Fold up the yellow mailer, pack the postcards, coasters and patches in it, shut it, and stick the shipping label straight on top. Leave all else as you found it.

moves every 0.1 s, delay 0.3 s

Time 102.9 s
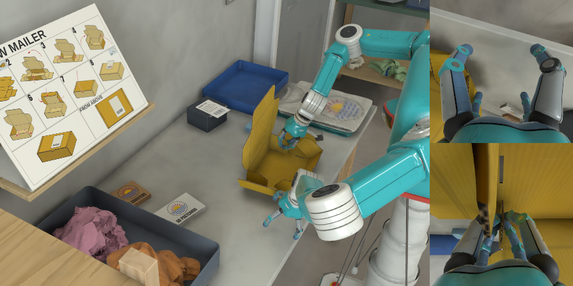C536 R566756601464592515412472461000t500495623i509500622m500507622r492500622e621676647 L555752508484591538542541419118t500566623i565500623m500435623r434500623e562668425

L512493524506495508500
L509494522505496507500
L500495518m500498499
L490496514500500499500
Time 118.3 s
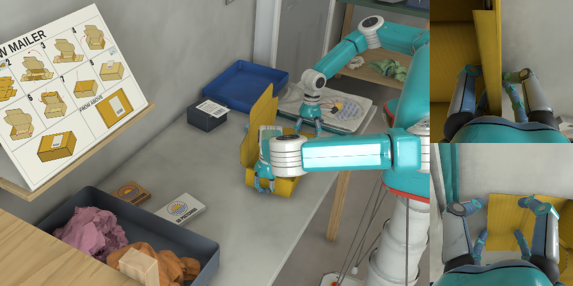C536 R592761626501599484412494452076t500455623i544500623m500545623r453500623e646676668 L544762548500600501535501406011t500506618i518500618m500482617r495500619e548678484

Rr508500501
Rr509500501
Rr510500501
R495498495494497501500r511500501
R496495496491497502500r512500501
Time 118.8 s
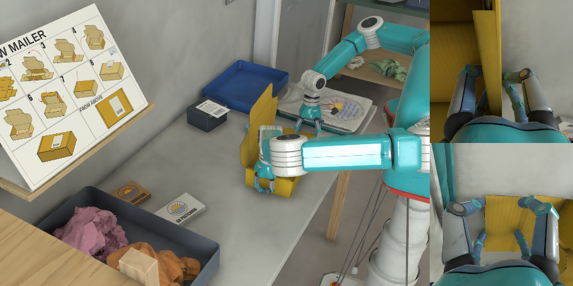C536 R592761626502599485412495454076t500455623i544500623m500545623r449500623e645676667 L544762548500600501535501406011t500506618i518500618m500482617r495500619e548678484

R496491497489497504500r514500501
R496488497488497504500r516500500 L502512501500501500500
R496487497486498505500r517500499
R496488497484499505500r518500499
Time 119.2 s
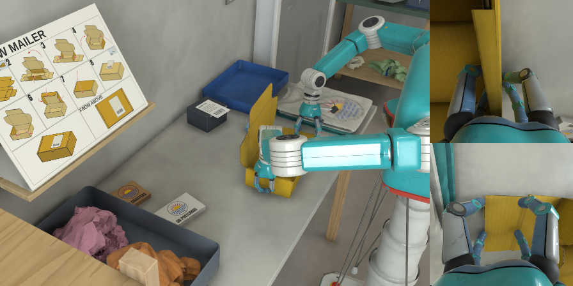C536 R592760626500598479412490454076t500455623i544500623m500545623r449500624e647676668 L544762548500600500535500406011t500506618i518500618m500482617r495500619e548678484

R496488496484498505500r519500498
R496488496485498505500r520500498e511504503
R496490494487498506500r520500498
R496493493490499506500r520500498
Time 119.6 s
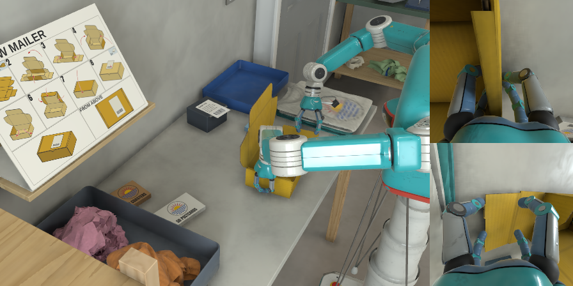C536 R592755627495592461412477458076t500455623i544500623m500545623r449500624e654676671 L544762548500600501534501406011t500506618i518500618m500482617r495500619e548678483

R498497492495499507500r520500498
R498499491499499507500
R499501490501499507500r519500498
R500501490501499507500
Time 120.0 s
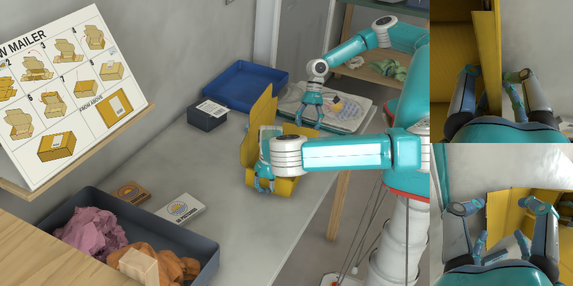C536 R591752627487585449414465463076t500455623i544500623m500545623r453500623e660677673 L544762548500600501534501406011t500506618i518500618m500482617r495500619e548678483

R500502490500499507500
R499502490500499506500
R499502490500500505500r517500499
R499502490500500504500
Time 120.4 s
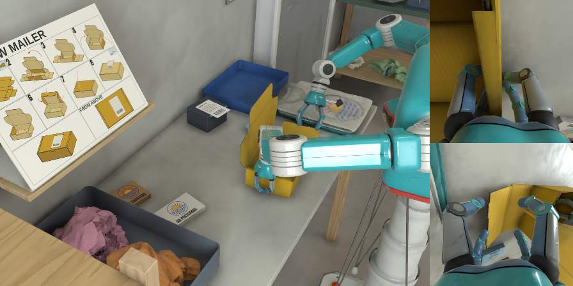C536 R591751627477585453418457463076t500455623i544500623m500545623r456500622e665676675 L544762548500600501534501406011t500506618i518500618m500482617r495500619e548678483

R499502491500500504500
R498502491500500504500r517500499
R498502491500500504500
R499502491499500505500r516500499
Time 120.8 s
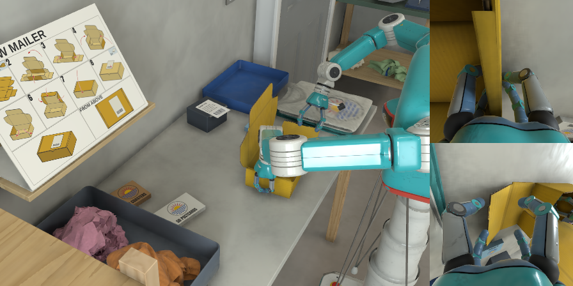C536 R592752626468585457420452464076t500455623i544500623m500545623r456500623e667676675 L544762548500600501534501406011t500506618i518500618m500482617r495500619e548678483

R499503491499501505500
R498503490500501504500
R498501490499501503500e497502499
R497500491498501502500r516500499
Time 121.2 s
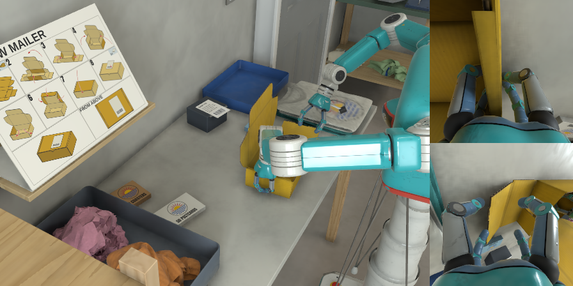C536 R592752626460583460423446465076t500455623i544500623m500545623r456500623e670676676 L544762548500600501534501406011t500506618i518500618m500482617r495500619e548678483

R497500491498502501500
R496500491497502500500
R496501492497502500500
R497501492498502501500
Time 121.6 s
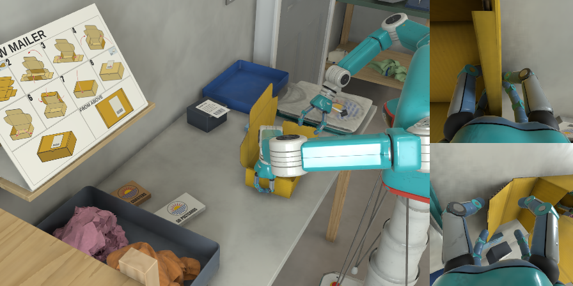C536 R591753625455581464424443469076t500455623i544500623m500545623r455500623e671676676 L544762548500600501534501406011t500506618i518500618m500482617r495500619e548678483

R497500491498502501500
R496500492497502500500
R496501492497502500500
R497501492498502501500r516500498
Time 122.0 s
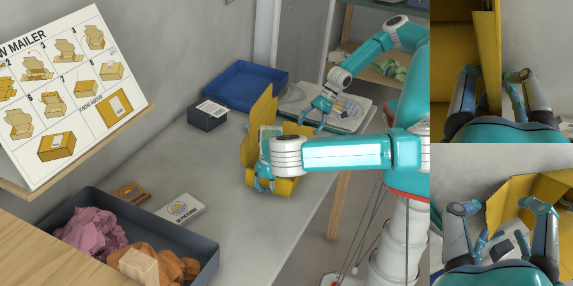C536 R591753624451581466423442474076t500455623i544500623m500545623r455500624e672678676 L544762548500600501534501406011t500506618i518500618m500482617r495500619e548678483

R497500492498502501500
R496500492498502501500
R496500492498502501500
R497500492497502501500
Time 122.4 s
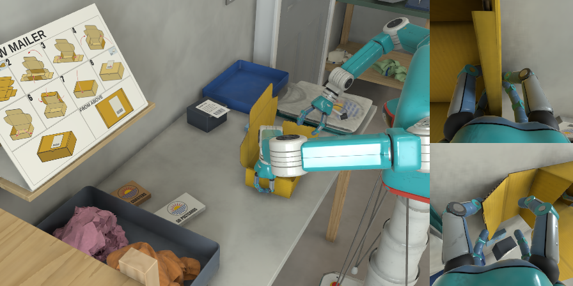C536 R590753624448580469422441479076t500455623i544500623m500545623r455500623e673680676 L544762548500600501534501406011t500506618i518500618m500482617r495500619e548678483

R497501493497501500500r515500498
hold
hold
R496498498495510494500
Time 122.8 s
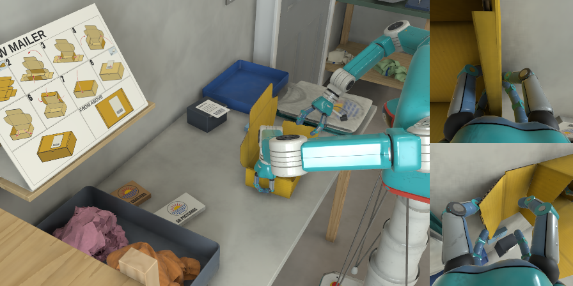C536 R590752624445579471422440484076t500455623i544500623m500545623r456500623e674682675 L544762548500600501534501406011t500506618i518500618m500482617r495500619e548678483

R493496504492521488500
R491497507490520482500
R490497506490512479500r504500500
R488494500494498483500t500501500r491500501
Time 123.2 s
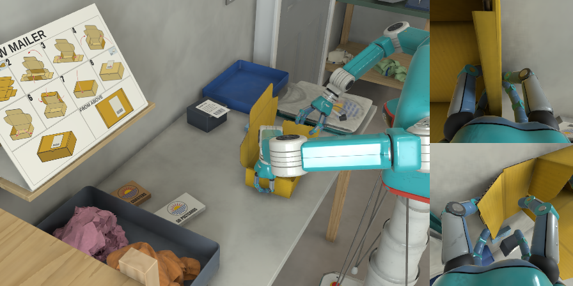C536 R589752624447581475417444495077t500454623i544500623m500545623r462500622e674683675 L544762548500600501534501406011t500506618i518500618m500482617r495500619e548678483

R487491492497484489500r487500502
R485485487499477494500t500502501r488500501
R484481484501476497500
R484479482501481499500
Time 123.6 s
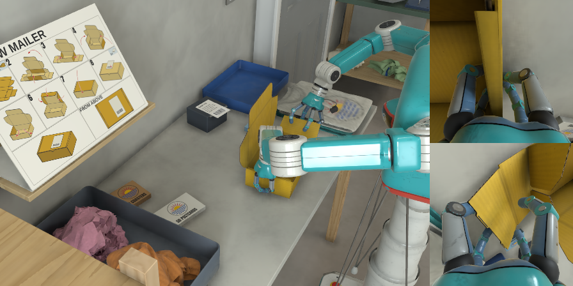C536 R585750625468590471405468506077t500455623i544500623m500545623r465500622e664681674 L544762548500600501534501406011t500506618i518500618m500482617r495500619e548678483

R484477479499487500500
R485476477498494501500
R485477475497499502500t500501499
R484480472495500502500e484497493
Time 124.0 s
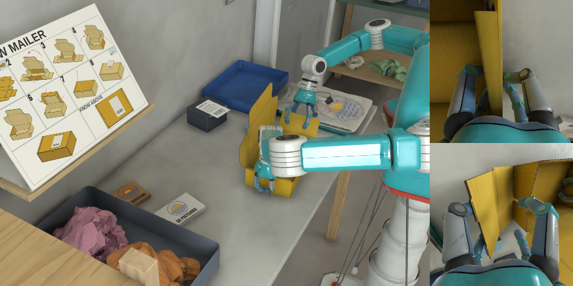C536 R579742617482591463407472476076t500455624i544500623m500545623r456500623e652679670 L544762548500600501534501406011t500506618i518500618m500482617r495500619e548678483

R483483470494500502500e482498491
R483490471496500502500
R485496473t500502500
R487501476
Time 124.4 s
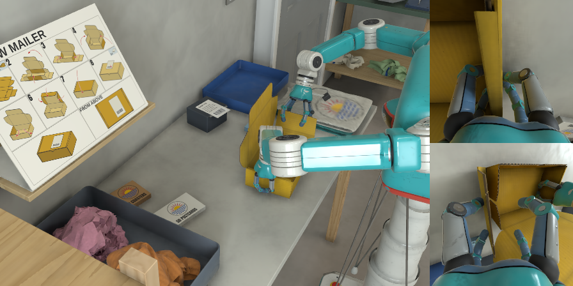C536 R573733605481588457409468474076t500455623i544500623m500545623r456500623e645677667 L544762548500600501534501406011t500506618i518500617m500482617r495500619e548678483

R488503479502500499500
R490504483504500498500
R493505489504500498500
R498502498503500498500
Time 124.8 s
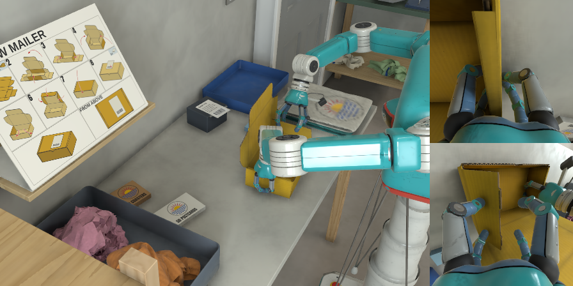C536 R568731593480587455409466475075t500456623i544500623m500545623r455500623e636678661 L544762548500600501534501406011t500506618i518500617m500482617r495500619e548678484

R504498509t500500499
R510493521502500499500t500499500r503500500
R515490531503500498500t500499500
R518489538503500498500r501500500e525485520
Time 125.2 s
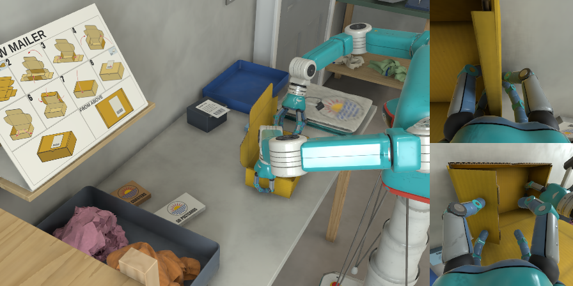C536 R566732590482590461408470473075t500456623i544500623m500545623r454500623e630677657 L544762548500600501534501406011t500506618i518500618m500482617r495500619e548678484

R522491542503500498500e530486521
R527497544503500498500r499500500e536490521
R531503543502500498500e538491519
R533506543502500499500
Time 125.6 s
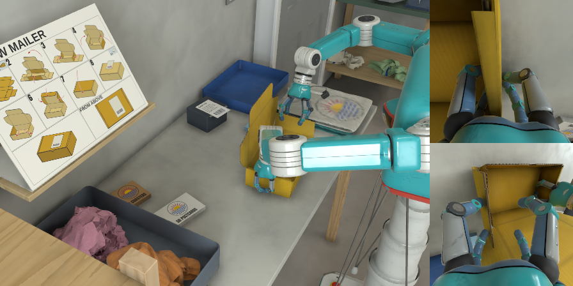C536 R572729602484592464408473473076t500455623i544500623m500545623r456500623e638672664 L544762548500600501534501406011t500506618i518500617m500482617r495500619e548678484

R530506540502500499500
R518503525
hold
hold
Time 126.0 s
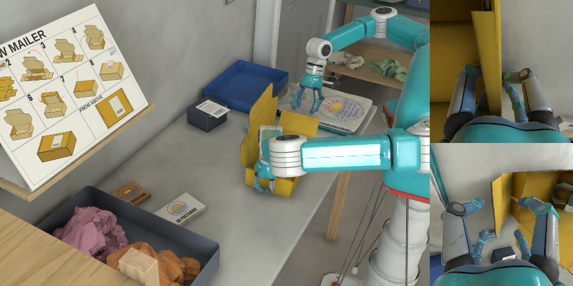C536 R587729624485594468407476472076t500455623i544500623m500545623r455500623e655668673 L544762548500600501534501406011t500506618i518500618m500482617r495500619e548678484

hold
hold
hold
hold
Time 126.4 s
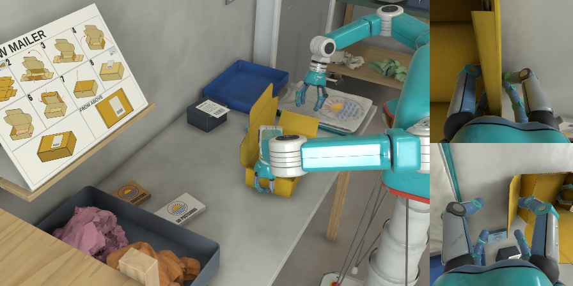C536 R590730628486594468407476471076t500455623i544500623m500545623r455500623e661667675 L544762548500600501534501406011t500506618i518500618m500482617r495500619e548678484

R499500501
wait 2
R496515513t500505500i495500500m500495500r505500500
R493531523
R492536515t500505500i495500500m500495500r505500500
R491534500t500505500i495500500m500495500r505500500
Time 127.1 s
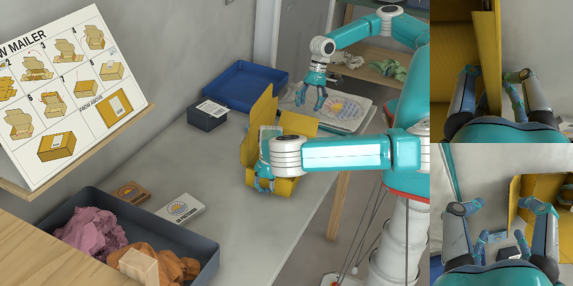C536 R590730628486594468407476471076t500455623i544500623m500545623r455500623e661667675 L544762548500600501534501406011t500506618i518500618m500482617r495500619e548678484

R488526486t500501500i499500500m500499500r501500500
R486516477t500508499i488500498m500488498r512500498
R485503472t500516496i476500493m500476493r524500493
R484492471t500522493i470500489m500469489r531500489
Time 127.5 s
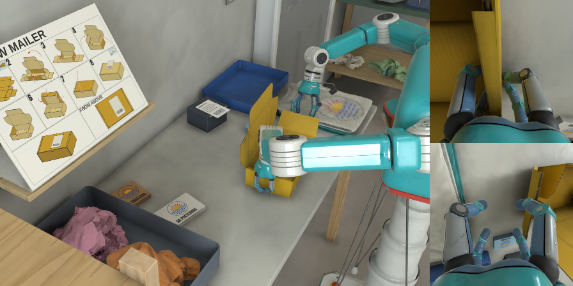C536 R586744633486594468407476471065t500461623i539500623m500539623r461500623e659675673 L544762548500600501534501406011t500506618i518500618m500482617r495500619e548678484

R484487472t500495501i507500502m500507502r493500502e477496491
R485488473i520500506m500517505r483500505
R485492474i527500507
R486495475i520500502
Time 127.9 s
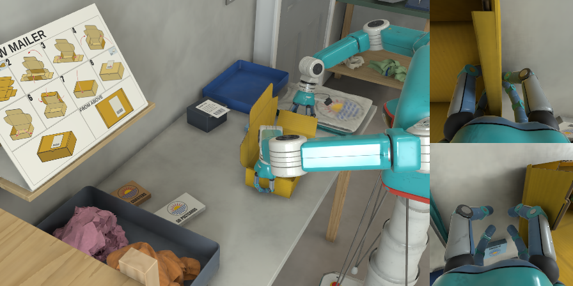C536 R580747621486594468407476471029t500477620i519500618m500519618r481500618e650679669 L544762548500600501534501406011t500506618i518500618m500482617r495500619e548678484

R488497477
R488500479501500499500
R489506481503500498500
R492514486505500497500i508500501
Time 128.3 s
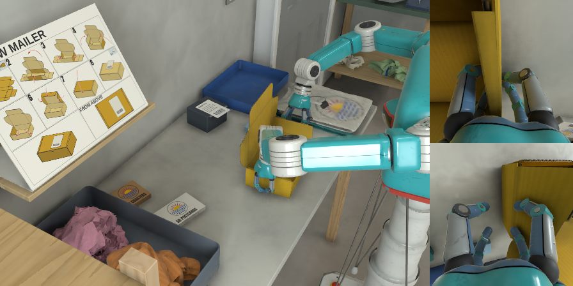C536 R575743609486594469407476471056t500465623i538500624m500534623r466500623e641679664 L544762548500600501534501406011t500506618i518500618m500482617r495500619e548678484

R496518492507500496500i505500501
R498520496509500495500i495500500
R498521496511499494500i491500499m500502501
R498519496511500494500
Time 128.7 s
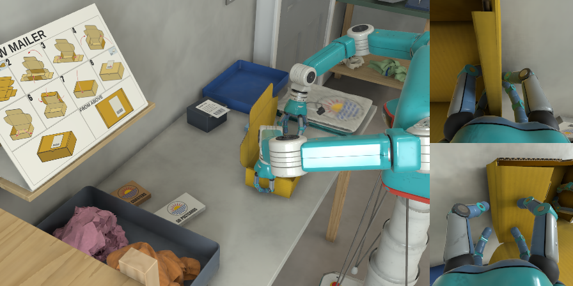C536 R571745601488595473407480470057t500464623i544500624m500534622r465500623e633680659 L544762548500600501534501406011t500506618i518500617m500482617r495500619e548678484

R499513499508500495500m500500501
Ri497500500
Rm500498500
R500501502m500497500
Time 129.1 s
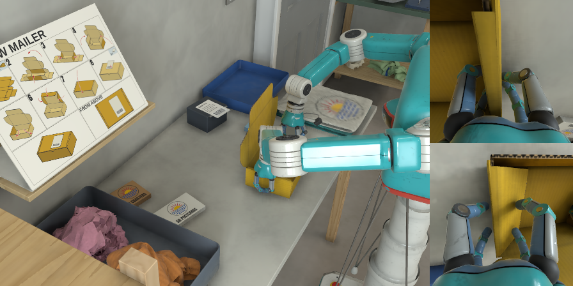C536 R570753599495599487406491468060t500464623i538500623m500538623r464500623e626682651 L544762548500600501534501406011t500506618i518500617m500482617r495500619e548678484

hold
Rm500496500
R500501502t500504500i499500500m500499500r504500500
R501504503503500499500i499500500
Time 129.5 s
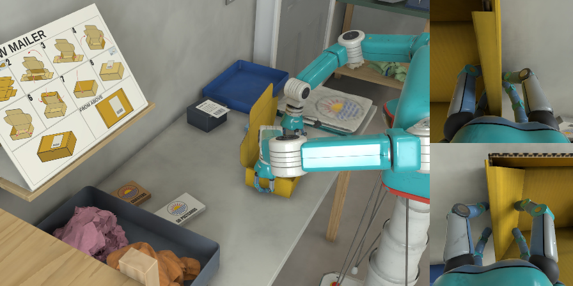C536 R570754599497599490406493467061t500464623i537500623m500538623r464500623e625682650 L544762548500600501534501406011t500506618i518500617m500482617r495500619e548678484

R502508504505500497500t500504500i500500499r504500500
R502509504506500496500t500504500i499500500r504500500
R502508505506500497500t500504500i499500500r504500500
R501506504t500504500i500500501r504500500
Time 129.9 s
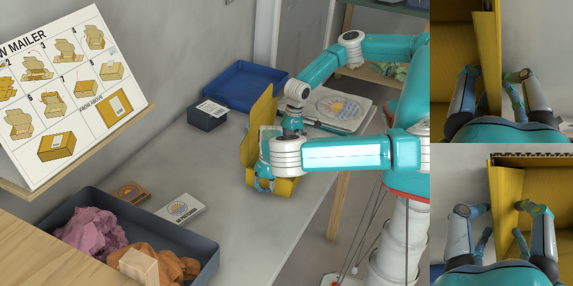C536 R570755600497600492406494467058t500467623i537500623m500538624r467500623e624682649 L544762549500600501534501406011t500506618i518500617m500482617r495500619e548678484

R500503502501500499500t500504500r504500500
R500502501t500504500r504500500
Rt500504501i499500500r504500501e498497499
Rt500504500r504500500
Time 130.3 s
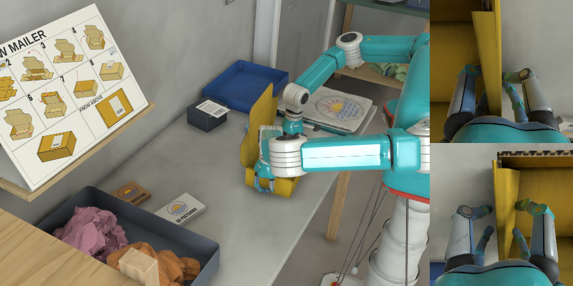C536 R571758601501600499406500467053t500472623i537500623m500538624r471500623e623682647 L544762549500600501534501406011t500506618i518500618m500482617r495500619e548678484

R499501501t500505500r505500500
R499502501t500505500r505500500
Rt500505500r505500500
Rt500505500r505500500
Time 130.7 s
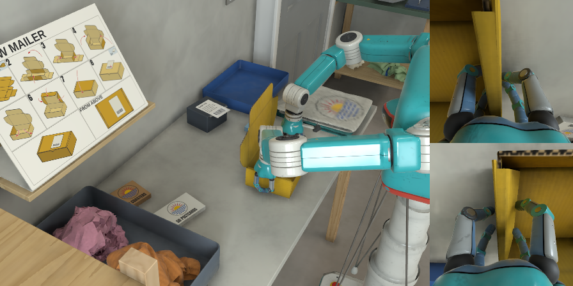C536 R571758601501600499406501467049t500476623i538500624m500538624r475500623e622682646 L544762549500600501534501406011t500506618i518500618m500482617r495500619e548678484

R500501501t500505500r505500500
R500502501t500505500r505500500
Rt500500499r505500500
Rm500499500r506500500
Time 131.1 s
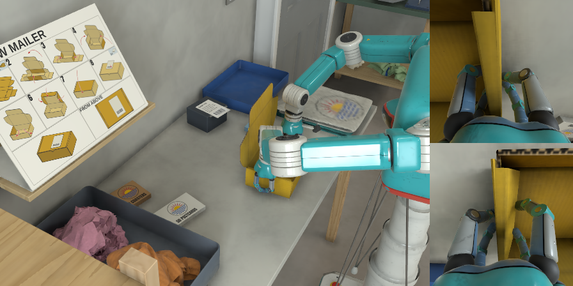C536 R571759601501600499406501467043t500482623i538500624m500538623r481500623e622682646 L544762549500600501534501406011t500506618i518500617m500482617r495500619e548678484

R499502501t500507497i490500498m500490498r508500496
Rt500518491i475500492m500475492r521500486
R500502501t500525485i462500483m500462484r532500475
Rt500525483i461500481m500461482r533500473
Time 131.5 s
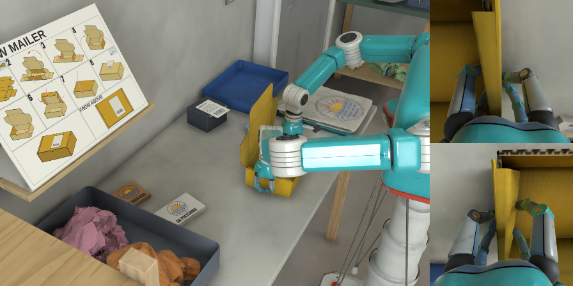C536 R571759601501600499406501467042t500483623i538500623m500539623r485500624e622682646 L544762549500600501534501406011t500506618i518500617m500482617r495500619e548678484

Ri465500483m500465483
Rt500520486i481500491m500481491r526500478
Ri482499492m500482492r527500478
Ri482499492
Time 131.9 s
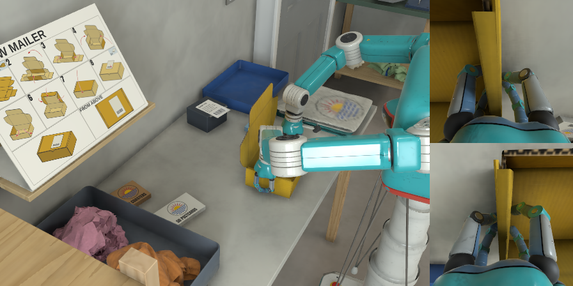C536 R572759602501600499406501467025t500490621i528500621m500529621r490500621e622682647 L544762548500600501534501406011t500506618i518500617m500482617r495500619e548678484

Ri482499491r528499476
Ri482499491r528499475
Ri482498490m499482491r528499474
Rt500520484i482498491m499483491r529499474
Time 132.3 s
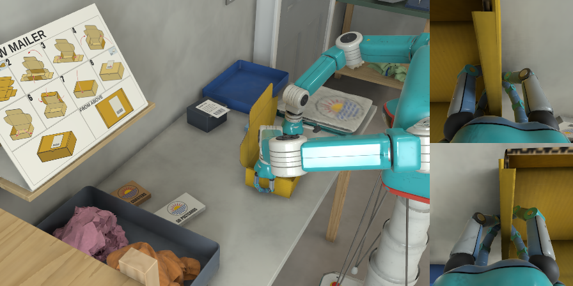C536 R572760602502600500405502467011t500494620i518500619m500519619r494500620e622682647 L544762548500600501534501406011t500506618i518500617m500482617r495500619e548678484

Ri483498491m499483492r529499474
Rt500517487i489497495m499489495r525498479
R497501497t500514490i494497498m499494498r521498483
R497502497t500512492i498497500m498498500r519498486
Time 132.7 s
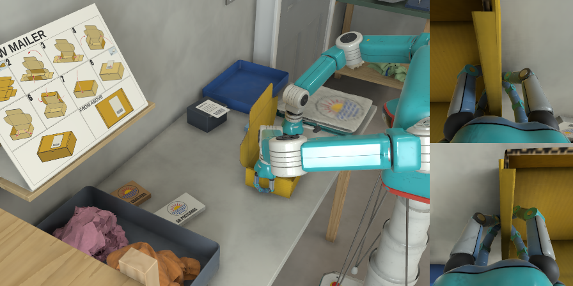C536 R572760602502600500405502467011t500494620i518500619m500519619r494500620e622682647 L544762548500600501534501406011t500506618i518500617m500482617r495500619e548678484

R497503496i500497500m499500500r513500492
R497504496t500511493i501496501m498501501r511500494
R497504496t500510494i502496501m498502501r510500495
R497504496t500509494i502496501m498503501r509500495
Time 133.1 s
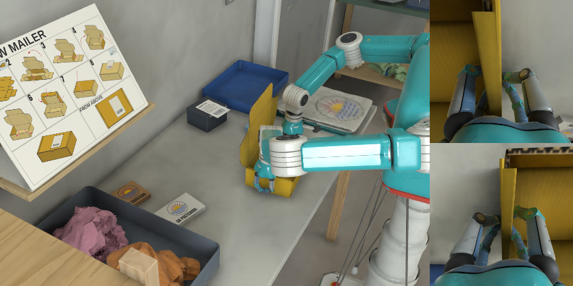C536 R572760602502600500406502467012t500494620i519500620m500520620r494500619e622682647 L544762548499600501534501406011t500506618i518500617m500482617r495500619e548678484

Rt500508495i502496500m498502501r509500495
Rt500504498i499497499m499500500r508500496
Ri498498499m500497498
R498501496t500506498i495500499m500495498r509500496
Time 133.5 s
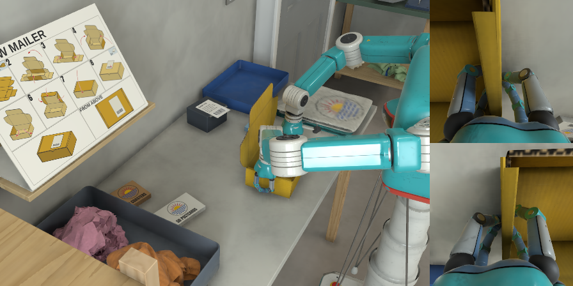C536 R572761603502600500406502467015t500494620i522500621m500522621r494500620e622683646 L544762548499600501534501406011t500506618i518500617m500482617r495500619e548678484

R498501496i496500499
hold
Rt500504498i498500499m500499499r506500497 Lt500493496i489500495m500508497r515500490
Rt500500499i501500500m500501500r501500499 Lt500499500i498500500m500501500r502500500
Rt500499499i502500500m500502500r499500499 Lt500501500i501500500m500499500r499500500
Rt500497499i503500500m500503500r497500499 Lt500502500i502500501m500498501r499500500
